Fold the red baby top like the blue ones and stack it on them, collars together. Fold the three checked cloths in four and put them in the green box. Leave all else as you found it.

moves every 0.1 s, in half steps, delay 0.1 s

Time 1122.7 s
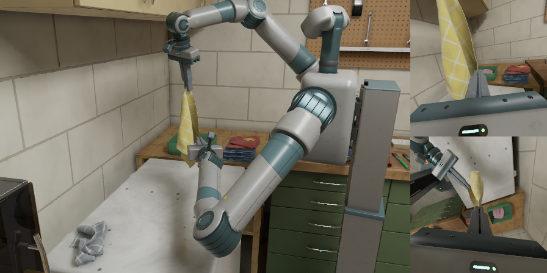C518 R485560591512595529426489566002e550485613 L495612589483500599599500517002e510624439

R513500506494526511500 L502490486496516501500
R515502506492532513500 L501486482494520499500
R515504508490536514500e524484523 L501486478492522499500
R515504508490538516500 L498484476492524499500
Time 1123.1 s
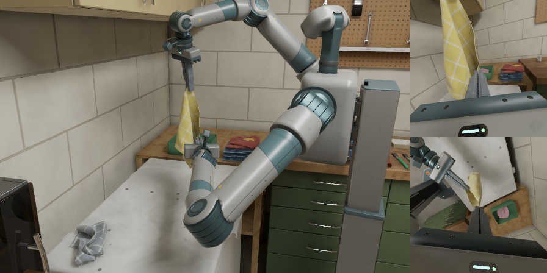C518 R486560592510597524438487577002e553483616 L495610587493502600600501507002e505614436

R518504509488538516500 L498486476492524501500
R517504507490538516500e524490539 L499486478492526501500
R518506509488538516500e520498550 L499486478492524499500
R516508510490538516500e519498546 L497486478490524500500
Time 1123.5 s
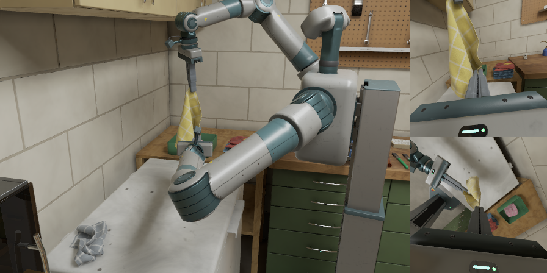C518 R489561593506598516458487590002e558479621 L494608582507506600600501493002e496594432

R516508512488538514500 L497488478490522500500
R518508509488540512500 L499488478486520502500
R518510509487542508500 L499488480481514505500
R518512511487542506500e516500536 L499488480479512505500
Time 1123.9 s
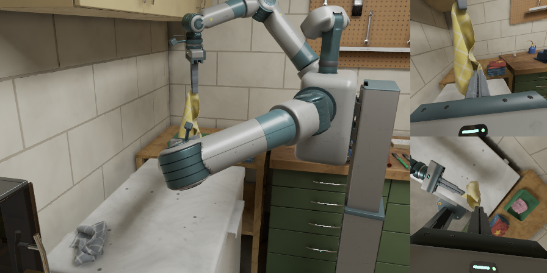C518 R491563594501600509480491598002e563478628 L493606579519512597598500481002e490575432

R518514513487542506500e511508547 L497488482477510508500
R516514514485542506500e514508548 L497490482477510506500
R518516513485542506500e517506542 L495490483477510508500
R516516514485542506500e517508544 L495490483477510506500
